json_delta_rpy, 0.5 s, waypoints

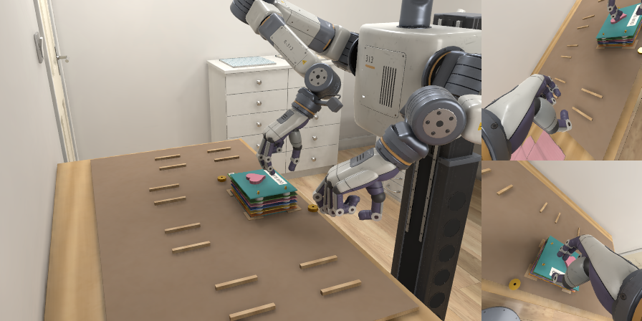R 411 28 109, -1 0 -100, 100 -8 -1, 37, tips 15 21 125, 24 73 125, 6 72 125, -10 40 66, -22 39 59. L 440 350 147, 0 0 -100, -83 56 0, 20, tips 17 -23 107, 17 -71 108, 6 -44 74, -10 -40 66, -21 -39 59. Base. Camera 815 876 518, -31 -87 -39, -94 34 -2

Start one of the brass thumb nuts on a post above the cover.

{"right": {"position": {"x": -21.4, "y": 23.3, "z": -11.2}, "rotation": {"roll": 0.6, "pitch": -0.1, "yaw": 36.6}, "thumb": {"thumb_x": 0.1, "thumb_y": 0.0, "thumb_z": -0.7}, "index": {"index_x": -0.1, "index_y": -0.3, "index_z": -0.3}, "middle": {"middle_x": 0.0, "middle_y": 0.2, "middle_z": 0.1}, "ring": {"ring_x": 0.0, "ring_y": 0.0, "ring_z": 0.1}, "little": {"little_x": 0.4, "little_y": 0.3, "little_z": 0.1}}, "left": {"position": {"x": 0.3, "y": 0.0, "z": 0.0}, "thumb": {"thumb_x": 0.0, "thumb_y": 0.2, "thumb_z": 0.0}, "index": {"index_x": 0.0, "index_y": -0.1, "index_z": 0.0}, "middle": {"middle_x": 0.0, "middle_y": 0.0, "middle_z": 0.1}, "ring": {"ring_x": 0.0, "ring_y": -0.5, "ring_z": -0.3}, "little": {"little_x": -0.2, "little_y": -0.4, "little_z": -0.4}}, "base": {"forward": 0.0, "left": 0.2, "turn_left": 0.0}}
